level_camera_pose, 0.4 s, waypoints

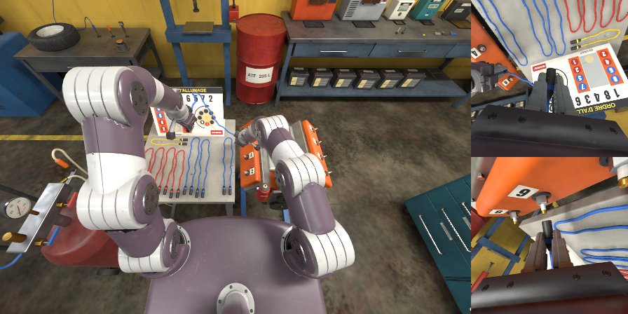R 19 795 637, -20 79 58, -46 45 -77, 14. L -199 566 517, -1 93 37, -89 -17 42, 15. Base. Head 0 57. Camera 1745, 0 84 54, 100 0 0
R505699409480579558454545423014 L450641379499593537411483542015 B500500500 E500500

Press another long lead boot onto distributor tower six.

R507702410479578558454545423000 L450642379499593538410483541000
